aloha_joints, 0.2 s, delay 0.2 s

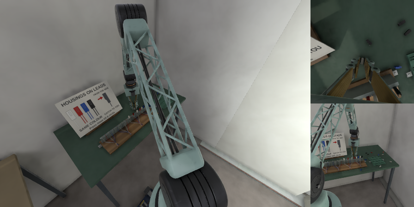R joints 29 55 94 0 31 2, 762 -402 29, 0 0 -100, -51 -86 0, 19. Torso joints 181. Camera 35 145 820, 49 -58 -64, -76 -64 0
[0.502, 0.954, 1.648, -0.005, 0.542, 0.035, 0.11, 0.181]

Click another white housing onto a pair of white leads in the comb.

[0.502, 0.961, 1.648, -0.005, 0.534, 0.035, 0.00, 0.181]
